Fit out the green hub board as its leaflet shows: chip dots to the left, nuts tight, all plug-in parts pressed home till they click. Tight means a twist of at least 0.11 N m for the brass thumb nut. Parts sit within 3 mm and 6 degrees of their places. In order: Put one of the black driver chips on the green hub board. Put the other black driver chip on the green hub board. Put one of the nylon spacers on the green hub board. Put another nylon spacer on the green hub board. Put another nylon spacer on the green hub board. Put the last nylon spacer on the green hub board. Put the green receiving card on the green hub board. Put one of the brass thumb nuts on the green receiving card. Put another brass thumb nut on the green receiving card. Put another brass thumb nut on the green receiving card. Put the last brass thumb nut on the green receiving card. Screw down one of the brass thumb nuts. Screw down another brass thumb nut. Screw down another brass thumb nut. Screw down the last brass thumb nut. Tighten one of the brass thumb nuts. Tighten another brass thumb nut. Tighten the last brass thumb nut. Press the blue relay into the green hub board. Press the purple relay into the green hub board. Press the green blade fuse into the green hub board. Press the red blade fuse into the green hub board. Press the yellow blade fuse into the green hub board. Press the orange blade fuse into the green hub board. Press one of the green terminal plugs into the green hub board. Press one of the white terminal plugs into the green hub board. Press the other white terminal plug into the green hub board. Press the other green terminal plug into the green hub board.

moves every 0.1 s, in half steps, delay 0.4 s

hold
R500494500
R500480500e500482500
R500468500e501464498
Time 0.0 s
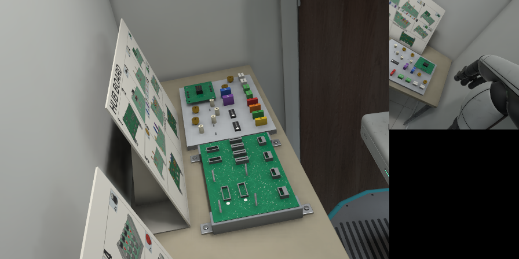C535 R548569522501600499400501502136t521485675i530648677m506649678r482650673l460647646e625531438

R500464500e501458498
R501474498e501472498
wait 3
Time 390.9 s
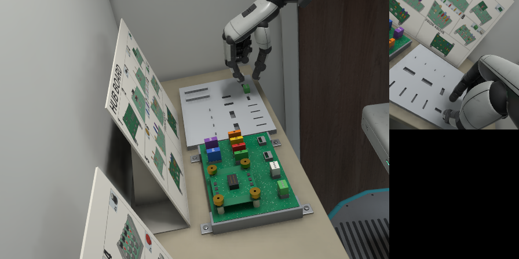C535 R514625486497600498400497491007t521546677i522587678m509562605r486557594l470555584e627524443

R500514536
R499512520
hold
hold
hold
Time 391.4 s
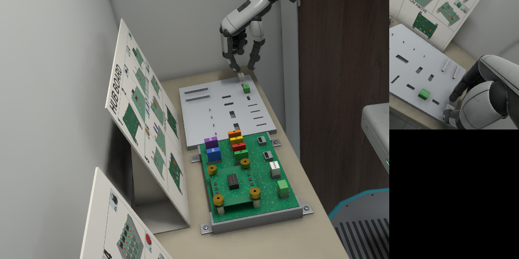C535 R513629506497600498401497489007t521546677i522587678m509562605r486557594l470555584e616523452

hold
hold
R500500497
hold
R501498498
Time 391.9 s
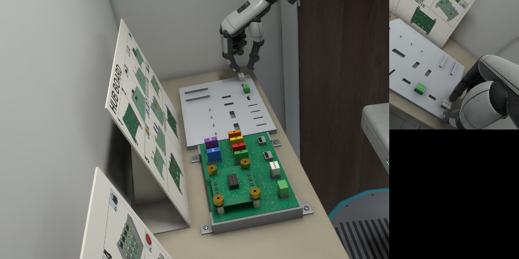C535 R513630507497600499401497489007t521546677i522587678m509562605r486557594l470555584e615523452

hold
hold
R494514498
R487526497
R488528498
R493520499
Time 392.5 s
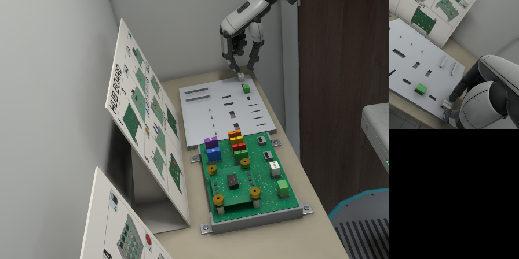C535 R513630507497600499401497489007t521546677i522587678m509562605r486557594l470555584e615523452

hold
R501502498
hold
hold
Rt500503500i500496500
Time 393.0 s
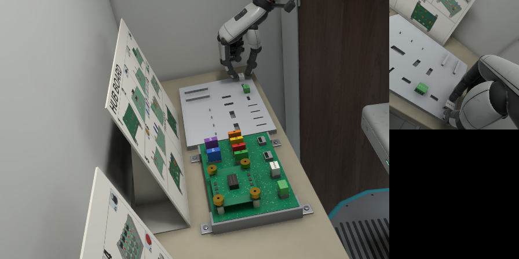C535 R510636507498600499401498489007t521546677i522587678m509562605r486557594l470555584e612524455

R500500500t500505500i501494500
Rt500505500i501494500
Rt500502500i500498500
Rt500505499i501494498m500500499r500500499
Rt501511497i502488496m500500496r500500496l501501497
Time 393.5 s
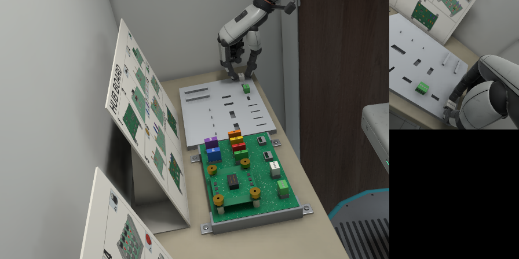C535 R511636507497600499401497489004t522548677i522584679m509562605r486557594l470555584e612524455

Rt501515495i502484494m500499495l501501496
Ri502485495m500500495r500500496
Rt501516495i502484495m500500495r500500496l501501496
R500494500m500500496r500500496
R500490500m500500496r500501496l501501497
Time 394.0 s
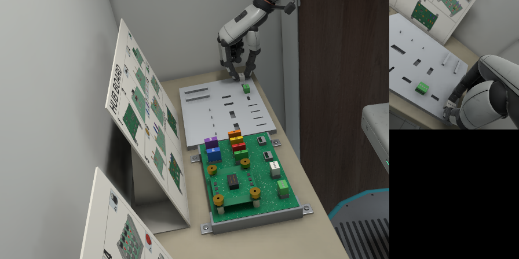C535 R510636507497600499401497489001t522550677i523582678m509562602r486557591l470556582e612524455

R503482500m500500496r500501496l500501497
R503478500
R500474500t502516495m500500496r499501496l500501497
R500474500498500499500m500500496r499501496l500501497
R501482498
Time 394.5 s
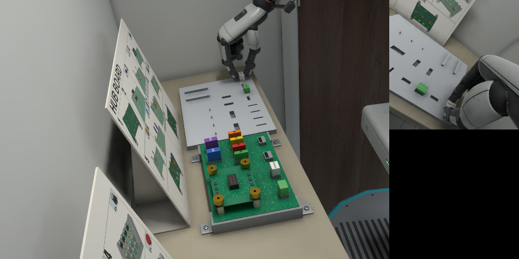C535 R510634507497600499401497489001t521550677i522581679m509562596r486558585l470558577e613524454

Rm500501497r500502498l500501498
hold
R500500500
Rm500501499r499502499
hold
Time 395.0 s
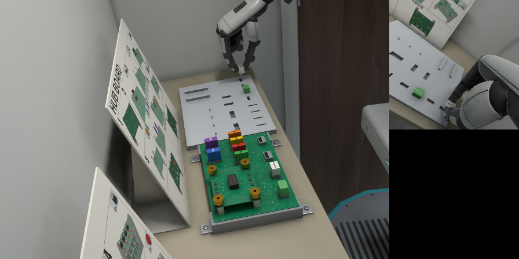C535 R511629507498600499401497489001t521550677i522581679m509563590r486559580l469560572e615523453

R500494490
R503488471
R504484447
R506484423
R507486408
R509490402
R507492398498502499500
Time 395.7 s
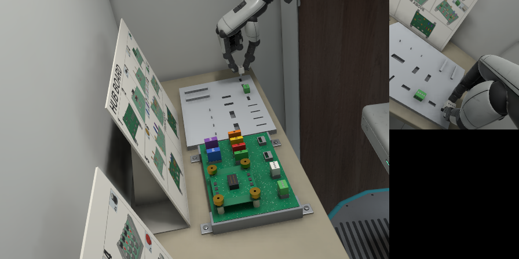C535 R511628503498600499401497490002t521550677i522581679m510564589r485561579l469560572e618523450

R506494400
R506494400498500499500
R507494398
R508494397498500499500
R507496398
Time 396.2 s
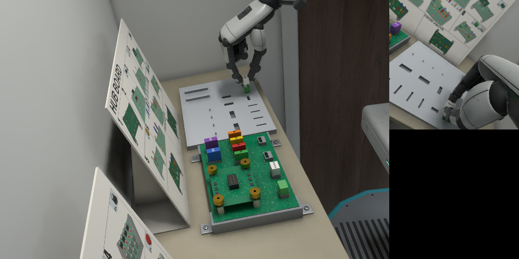C535 R512625477498600500400498491002t521550677i522581679m510564589r485561579l469560572e633525442

R506498400
R506498400
R507500398497502498500
R507502398
R506502403
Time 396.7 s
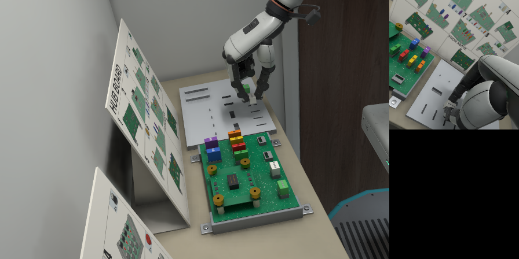C535 R513624450499600501400499491002t521550677i522581679m510564589r485561579l469560572e644527446

R506502410
R504504421
R504506437
R505508453497500498500
R502510468
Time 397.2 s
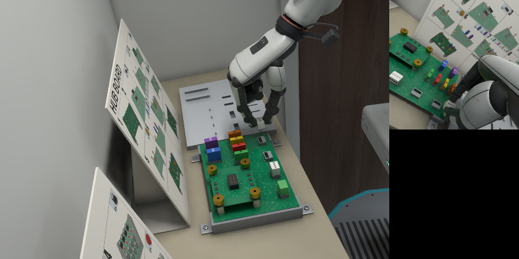C535 R515624423500600501400500492002t521550677i522581679m510564589r485561579l469560572e641526455

R503508484
hold
R500498500
hold
hold
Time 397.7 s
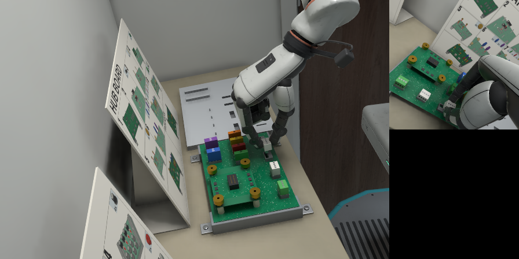C535 R515626409501600500400501492002t521550677i522581679m510564589r485561579l469560572e636525456

hold
hold
R499500504
hold
hold
R502498501
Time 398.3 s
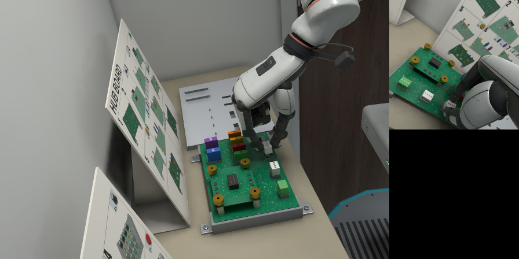C535 R515627408501600500400501492002t521550677i522581679m510564589r485561579l469560572e636525456

hold
hold
R502502501500502500500
hold
R502502501
R502504501t503516495
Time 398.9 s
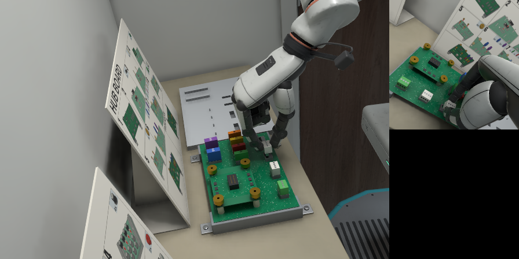C535 R515627409501600499400501492002t521550677i522581679m510564589r485561579l469560572e636525456

R502506501
R500508500
hold
R502506501
hold
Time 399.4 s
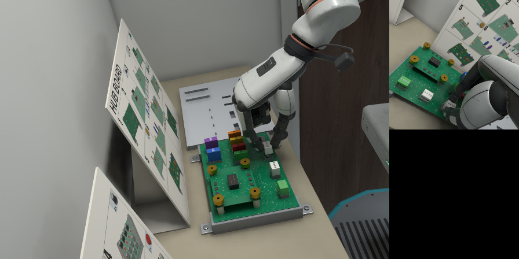C535 R515628409501600500400501493002t522550677i522581679m510564589r485561579l469560572e636525456

hold
R502502504494498501500
R502498504492496501500
R502498504
R502500501
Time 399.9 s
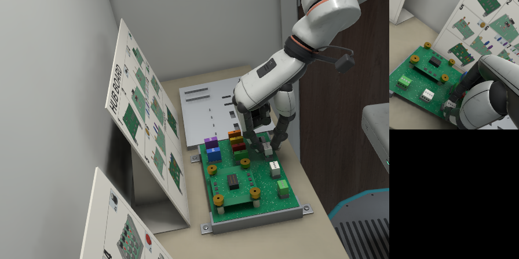C535 R515628409500600500400500493002t522550676i522581679m510564589r485561579l469560572e636525456

R502502501500504500500
R502502504500506500500
hold
R500500503
R499500502500494500500
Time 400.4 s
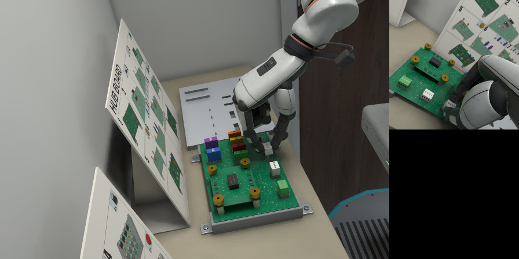C535 R515628409500600496400500491002t522550676i522581679m510564589r485561579l469560572e637525456

R500502500500490500500
R500500500500492500500
R500498500
R502500501500502500500
R502502501500506500500
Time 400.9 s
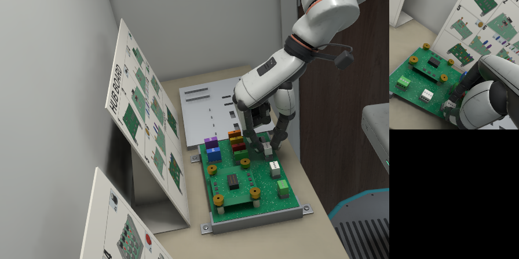C535 R515628409500600496400499491002t522550676i522581679m510564589r485561579l469560572e637525456

hold
hold
hold
R502504501t503523492i504477491m500500501r500500501l500499501
R502508501t504529489i505471488
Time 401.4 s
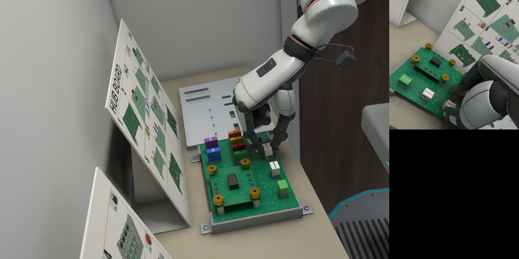C535 R515628409500600496400499491002t522550676i522581679m510564589r485561579l469560572e637525456

R502510501t504530489
R502510501i505470487m500500499r500500499l501500500
R502512501
R502516501500500500500
R502518497i495470486
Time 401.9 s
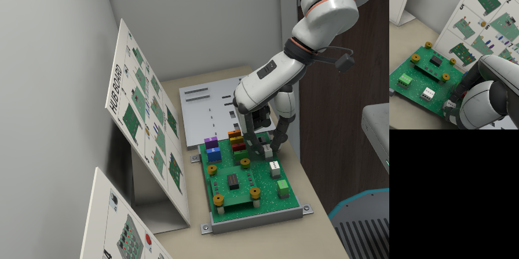C535 R515629409500600496400499491001t522550676i522581678m510564590r486561580l468559573e636525455

R502522494t499530488i493472487
hold
hold
R500512503
R502504504
